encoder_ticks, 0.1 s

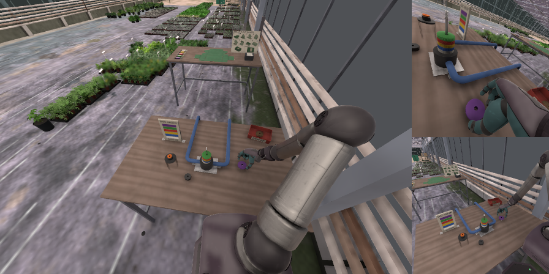R joints 33 45 11 110 -116 -36 68, 474 -32 47, -16 22 -96, 81 58 0, 42, tips 15 8 125, 15 86 126, 6 43 75, -10 40 66, -21 39 60. Torso joints 744. Base. Camera 20 159 778, 66 5 -75, 8 -100 0
2419,2563,2174,3303,725,1640,2817,42,15,8,125,15,86,126,6,43,75,-10,40,66,-21,39,60,744,0,0,2048

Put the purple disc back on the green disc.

2424,2594,2181,3297,743,1656,2787,42,15,8,125,15,86,126,6,43,75,-10,40,66,-21,39,60,744,0,0,2048
